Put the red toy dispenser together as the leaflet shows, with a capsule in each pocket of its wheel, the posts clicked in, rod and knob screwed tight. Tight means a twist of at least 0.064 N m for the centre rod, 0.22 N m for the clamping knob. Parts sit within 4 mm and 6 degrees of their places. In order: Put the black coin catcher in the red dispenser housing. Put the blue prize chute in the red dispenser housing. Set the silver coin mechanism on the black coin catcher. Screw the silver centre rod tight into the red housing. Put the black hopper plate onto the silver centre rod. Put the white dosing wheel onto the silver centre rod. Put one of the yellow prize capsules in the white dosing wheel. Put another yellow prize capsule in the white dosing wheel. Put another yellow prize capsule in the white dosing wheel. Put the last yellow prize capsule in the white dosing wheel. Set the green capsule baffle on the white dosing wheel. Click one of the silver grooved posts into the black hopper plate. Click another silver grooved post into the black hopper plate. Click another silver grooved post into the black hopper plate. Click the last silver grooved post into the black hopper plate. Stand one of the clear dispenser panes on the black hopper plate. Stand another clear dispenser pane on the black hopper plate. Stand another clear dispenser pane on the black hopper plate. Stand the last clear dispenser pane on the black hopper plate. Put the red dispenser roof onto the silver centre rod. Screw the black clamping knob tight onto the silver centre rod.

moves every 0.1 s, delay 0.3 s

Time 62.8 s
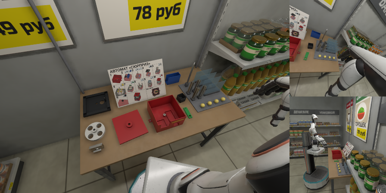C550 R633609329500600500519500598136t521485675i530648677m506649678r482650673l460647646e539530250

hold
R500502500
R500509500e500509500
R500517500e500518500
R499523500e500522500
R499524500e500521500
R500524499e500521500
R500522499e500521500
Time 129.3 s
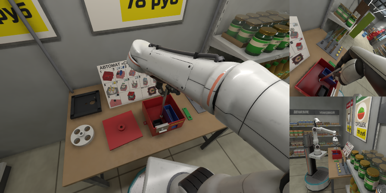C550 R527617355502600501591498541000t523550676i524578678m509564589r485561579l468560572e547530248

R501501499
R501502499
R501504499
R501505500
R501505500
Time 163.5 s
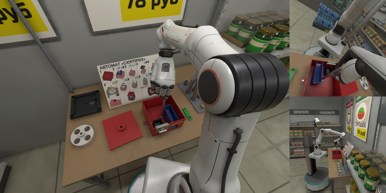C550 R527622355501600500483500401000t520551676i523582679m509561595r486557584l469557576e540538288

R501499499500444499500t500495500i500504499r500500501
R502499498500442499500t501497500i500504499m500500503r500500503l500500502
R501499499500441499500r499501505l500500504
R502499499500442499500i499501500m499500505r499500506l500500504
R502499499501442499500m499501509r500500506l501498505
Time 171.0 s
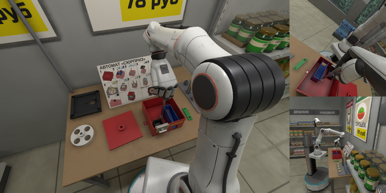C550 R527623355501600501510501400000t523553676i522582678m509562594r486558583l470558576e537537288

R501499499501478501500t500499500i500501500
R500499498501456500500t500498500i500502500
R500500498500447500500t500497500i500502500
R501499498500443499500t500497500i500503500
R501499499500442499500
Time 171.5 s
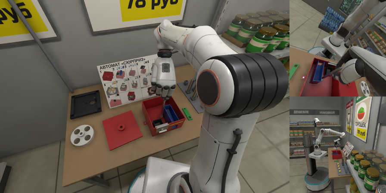C550 R527622355500600501517501401001t522551677i522584679m509562596r486558585l470557577e537537287

R501499498500443499500
R502499498501443498500i499501500
R502498499501442499500t499503500i500496500m500500509r500499509l500498507
R502498499501443499500t499505500i500493500
R502498499501446499500
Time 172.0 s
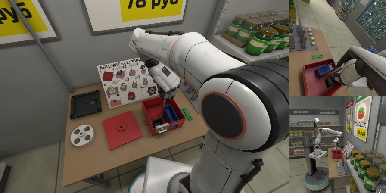C550 R527623355499600500595501469005t522548677i522587679m509562596r486558585l470557577e537532269

R501498499502469500500t500501500
R501499499502497500500t500504498i501494498m500500499r499501499l500501500
R500499500501525500500t501508497i502491496m500500496r500500496l501501497
R499499500500545500500t501511497i502490496m500500495r500500496l501501496
R499499501500553500500m500500495r500500496
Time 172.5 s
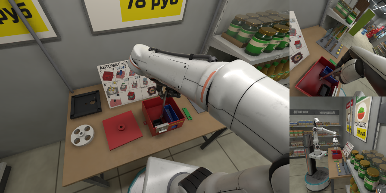C550 R527622355500600501594500535000t522550677i522582679m509562605r486557594l470555584e545530251

R500499501499555500500m500500496r500500496l501501496
R500499501499555501500m500500496r500500496
R500499501499555501500t501508497m500500496r500501496l500501497
R500499501499555501500i501489497m500500496r500501496l500501497
R500499501499554501500m500500496r500501496l500501497
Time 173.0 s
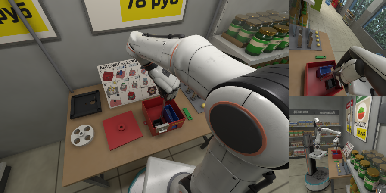C550 R527622355500600502583501444000t521552676i523582678m509563597r486557587l470557578e535533275

R501499500499554501500m500500496r499501496l500501497
R501499500500552502500t500506498i501492497r500501498
R501499500500534502500t500502499i500498499m500500501r500500501l500500501
Rt499500500i500501500m500500503r500499502
R501499500501483501500t500499500i500502500
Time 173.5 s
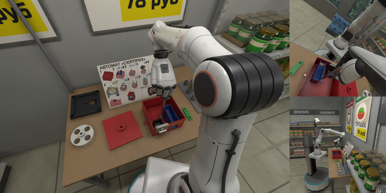C550 R526623355502600500495501400000t522552676i523581678m510563591r486558581l469559573e539538288

R501499499501459501500t500499500i500502500m500500501r500500501
R500499498501447500500t500498500i499502500
R501499498501444499500t500497500i499503500
R501499498500443499500t500499500i499503500
R501499498500443498500i500502500
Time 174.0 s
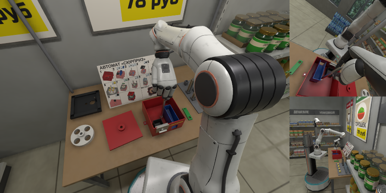C550 R527623355499600501534502406002t522550676i522585679m510563594r486558584l469558575e536537285

R502499498500442498500m500500501r500500501l501499501
R502498499501442499500t500500501i501497500m499499512r499499510l501497510
R502498499501442499500t500503501i501494500
R502498499501444499500i501493500m499500508l500499506
R501499499501465500500t499505500i500493500
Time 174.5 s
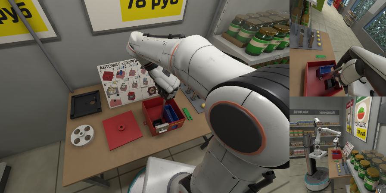C550 R527623355499600500599501486004t522549676i522587679m509562598r486557587l470556578e538531265

R501499499502492500500t500503499i500497499
R500499500501520500500t500507497i501494497m500500497r500501498l501501498
R500500499500542500500t501510496i502490496m500499495r500500496l501501496
R499500500500552500500t501510497m500500495r500500496
R499499501500555500500m500500495r500500496l501501496
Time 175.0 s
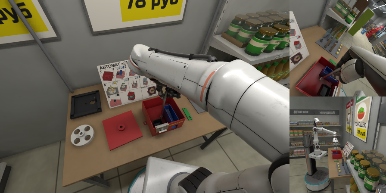C550 R527622355500600501597500525000t521551677i523582679m509562605r486557593l470556584e544530254

R500499501499556500500m500500496r500501496l501501497
R500500501499555501500m500500496r500501496l501501497
R500500501499554501500m500500496r500501496l500501497
R501499501499555501500m500500496r500501496l500500497
R501499501499554502500m500500496r500501496l500501497
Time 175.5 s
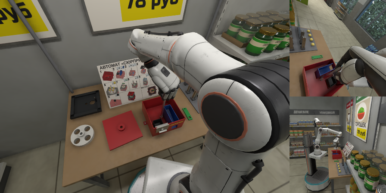C550 R527623355501600502565501424000t522553676i523582679m509562597r486558586l470558577e535534279

R501499500500552502500m500500496r500501497l500501497
R501499500500535502500m500501496r500501497
R501499500500514502500
Rm500501498r499502499
R500499499501500501500
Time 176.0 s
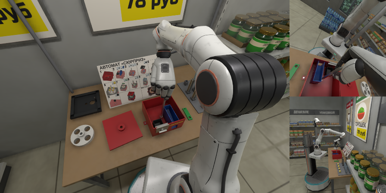C550 R527623355501600500488500401000t522553676i523582678m509563591r486559581l469559573e539538288

hold
hold
R500499500500503500500t500507498i501491497r500501499
R500499499500502500500t500503499i500496499
R500499499500482500500t500499500i500501500r500499500
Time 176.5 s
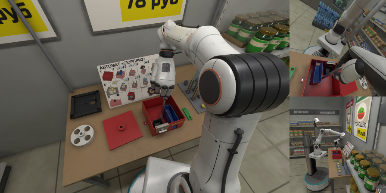C550 R527623355500600501486501401000t522553676i523582678m509564589r485560580l469559573e540537288

R500499498501459500500t500499500r500499500
R500499498501447500500t500498500i500502500
R501499498500444499500t500498500i500502500
R502499498500443498500t500497500i500503500
R502499499500442498500i500503500
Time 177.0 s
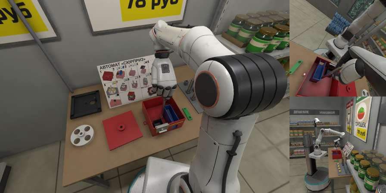C550 R526623355499600501533502406002t522550677i523584679m509564589r486560580l469559573e536537285

R502499499501442498500m500499503r500500502l500499502
R502498499501443499500t499502500i499497499m500498517r500497514l501497512
R502498499501443499500t499505500i499493499
R502498499501444499500i500494500
R501499499501465499500t500499500i501495500
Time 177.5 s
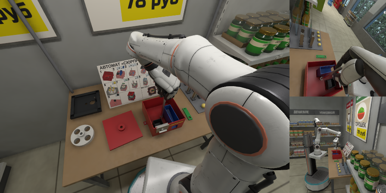C550 R527623355499600500599501486005t522548677i523587679m509562595r486558585l469557577e538531265

R501499498501492500500t500505498i501495498m500500499r500500499l500500499
R500499499501520500500t501513495i502489495m500500496r500500496l500500496
R500499500501542500500t502520493i503482492m500499495r500500496l501500496
R499499501500552500500m500500495r500500496l501501496
R499499501499555500500t502517495i503483494m500500495r500500496l501501496
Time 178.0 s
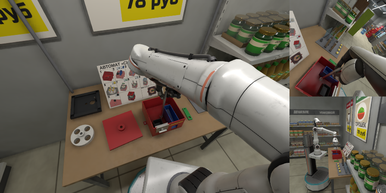C550 R527622355500600500597500525000t522552676i523581678m509562604r486557592l469556583e544530254

R500499501499555500500m500500496r500501496
R500499501499555500500m500500496r500501496l500501497
R500499501499555501500i502482493m500500496r500501496l500501497
R501499501499554501500m500500496r500501496l500501497
R501499500500554501500m500500496l500501497
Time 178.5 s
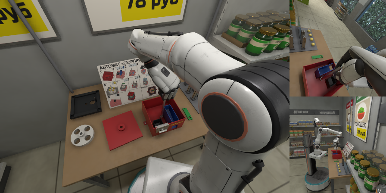C550 R527622355501600501572500431000t522553676i524581678m509562596r486557585l470557577e534534279

R501499500500553501500t502514495i503484494
R501499500500538502500t500506498i501493498m500501500l501500500
R501499500500518502500t499500500i500501500m500500502r500500501l500499502
R501499499501489502500t500499500i500501500
R501499498501463501500t500499500i500502500
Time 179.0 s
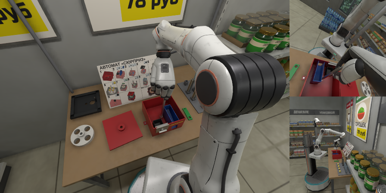C550 R526623355502600500487500401000t522553676i523581678m509562592r486558581l469559573e539538288

R500499498501448500500t500498500
R500499498500444499500t500498500i499502500
R501499498500443499500
R502499498500442499500
R502499498500442498500
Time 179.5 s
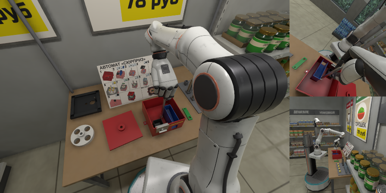C550 R526623355499600501549501413002t522550676i523585678m509562594r486558582l469558575e535536284

R502499499501443498500m500500507r500499506l501499505
R502498499501443499500t500504500i501496500m499500512r499499511l501498510
R503498499501443500500l501498508
R502498499502460500500t499499500i500495500
R501498499502486500500t500504499i500497499
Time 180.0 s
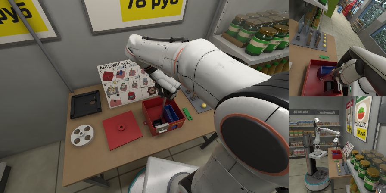C550 R527623355500600500600500504002t522550676i522585678m509562601r486557589l470556581e540530260

R500499500501515500500t501512496i501491496m500500496r500501497l500501497
R500500500500539500500t502519494i503484494r500500496l501501496
R499500500500551500500t502517495m500500495r500500496
R499500500499554500500t502518494i503484494m500500495r500500496l501501496
R500500501499554500500t502517494r500501496
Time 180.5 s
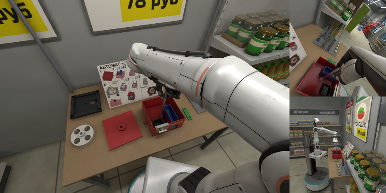C550 R527622355499600501599501510000t521552676i523581677m509562602r486557590l470556582e542530258

R500500501499555500500i502483493m500500496r500501496l500501497
R500500501499555501500m500500496r500501496l500501497
R500500501499555501500
R501499501499555501500m500500496r500501496l500501497
R501499500499554502500t502515495i503483494
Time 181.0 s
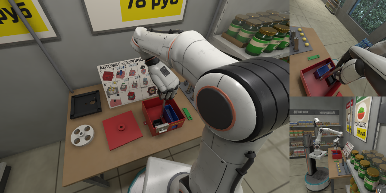C550 R527623355501600502560501420000t521553676i523581677m509563596r486558584l470558576e535535281

R501499500500542502500t501507498i501492498m500500499r500500499l500500499
R501499500500522502500t499500500i500501500m500500502r500499502l500499502
R500499499501494501500t500499500
R500500498501467501500t500499500i500501500
R500500498501451500500t500498500i500501500
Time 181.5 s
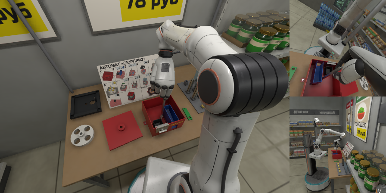C550 R526623355501600500483500401000t521553676i523582678m509563593r486558582l469558574e540538288

R501499498500445500500
R502499498500443499500
R502499499500442498500i499500499
R502499499500442498500
R502498499501443499500
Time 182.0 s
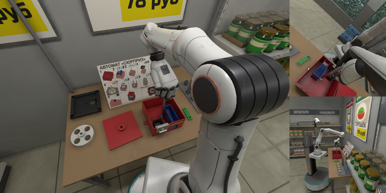C550 R527623355499600501563501423003t521550676i523585678m509563595r486558583l469558576e535535281

R502498499501443499500t500503501i500499501m500499511r500499511l501498509
R502498499501442499500i500499501
R501498499501454500500t500502499i500501500
Rt501508496i501494497m500500499r500501499l501500499
R501499499501509500500t501515494i502487495m500499495r500500496l501501496
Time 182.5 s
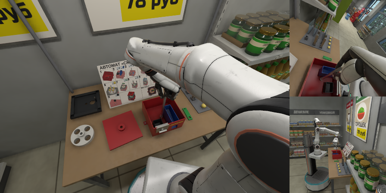C550 R527623355500600499598500521001t521551677i522584678m509562604r486556592l469556583e543530256

R501500500501535500500t501517494i502486495r500500496
R500499500500550500500m500500495r500500496l501501496
R500499500500555500500t502517495m500500495r500500496l501501497
R500499501499555500500i502487496r500501496l500501497
R500499501499555500500m500500496r500501496l500500497
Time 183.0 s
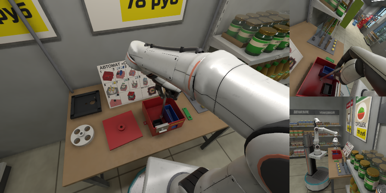C550 R527622355499600501600501494000t521553675i523581676m509562600r486557589l470557580e540530262

R500500500499554500500t502517494i503485495m500500496r500501496l500501497
R501500500499555501500
R501500500499555502500i502484494m500500496r499501497l500501497
R501500500499554502500
R501499500500544502500m500501497r499502498
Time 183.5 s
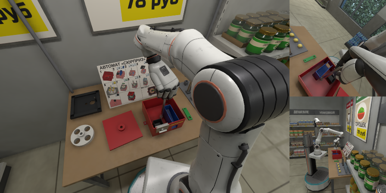C550 R527623355501600502545501411000t522554676i524582677m509562593r486558583l470559575e535536284

R501499500500523502500
R500499499
Rm500501499r500502499
hold
R500499499500501500500t501509497i502491497r500500499
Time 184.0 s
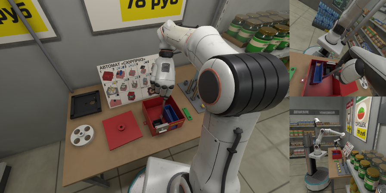C550 R527623355500600500485500401000t522554676i523582677m509563590r486560580l469559573e539538288

R500499499501503500500t500501500i500499500m500499501r500499500
R500500498501494500500t500499500i500501500
R500500498500472500500t500499500i500501500
R500500498500454500500i500501500
R500500498500446499500
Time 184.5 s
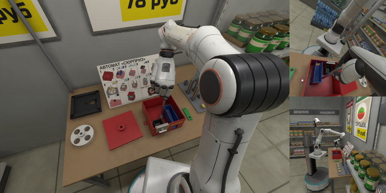C550 R526623355500600501488501401000t522552676i523583677m510563590r486560580l469559573e539537288

R501499498500443499500
R502499498500442499500
R503499498501442498500i499499499
R502498499501442498500
R502498499501443499500t499498500i500500501m499499516r500497514l501496512
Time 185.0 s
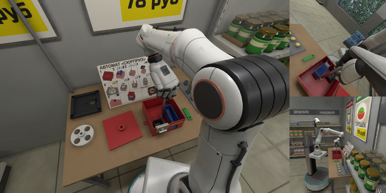C550 R527623355499600501576501435001t522551676i523585677m510563590r486560580l469559573e535534278

R502498499501442499500t499501500i500502501m499499515
R502498499501451499500t500509498i501494499m499500508r500499508l501499507
Rt501516495i502487495m500500496r500501497l501501497
R501499499501503500500t501518494i502485495r500500496
R500499500501529500500m500500495r500500496l501501496
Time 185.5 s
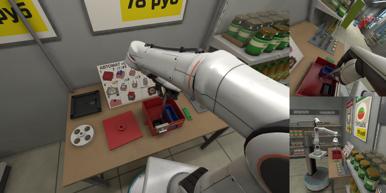C550 R527623355500600500594500533000t522551676i523584677m509562604r486557593l470555584e545530252

R500499500501547500500t501518494i502487495m500500496r500500496l501501497
R500499500500554500500i502486495m500500496r500501496l500501497
R500499500499554500500t501518494m500500496r500501496l500501497
R500499500498554501500m500500496r499501496l500501497
R500499500499555501500m500500496r499501496l500501497
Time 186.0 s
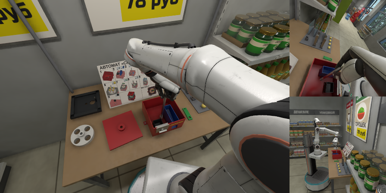C550 R527623355500600502597501478000t522553676i523582677m509562596r486557586l470557577e538531266

R500499499499554501500t503518494m500501496
R500499499499554501500t505518494r500502498l500501498
R499499499499554502500
R499499500500548502500
R502499500500526502500t506518494m500501499r499502499
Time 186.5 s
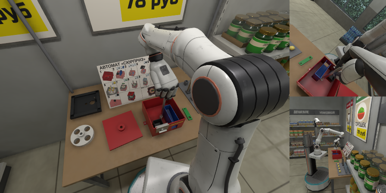C550 R527623355501600501530501405000t518553676i523582677m509563590r486559581l469559573e536537286

hold
Rt508517494i502487495
Rt508516495
R501499498501501500500t505511497i501492497
R501499498501503500500t501503499i500498499
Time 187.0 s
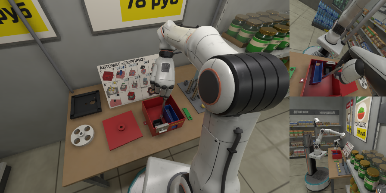C550 R526623355500600500486500401000t518554676i523581677m509564589r485561579l469559572e540538288

R502499498500498500500t500499500i500501500
R502499498500477500500t500499500i500501500
R501499498501457500500t501499500i500502500
R500499498501447499500
R501499498500443498500
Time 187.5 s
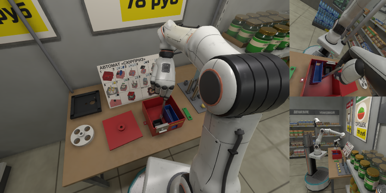C550 R527623355500600501499501400001t517552676i523583677m509564589r485561579l469559572e539537287

R502499498500442498500
R502499498500442498500
R502499498501443498500i500499500r501500500l499500500
R502498499501443499500t503499500i499503501m499498517r501496514l500496513
R502498499501443499500i499500501
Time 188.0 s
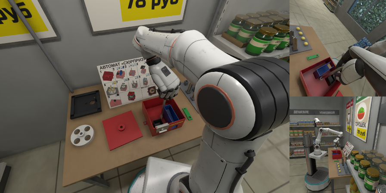C550 R527623355499600501587501450002t518551676i523584677m509564589r485561579l469559572e535533274

R501498499501447499500i500499501l501498509
R501498499501470499500t501500500i500497500l501500502
R500499499502497500500t500499500i500496500
R499500500501525500500i500496500l501500500
R500500500500545500500i500496500
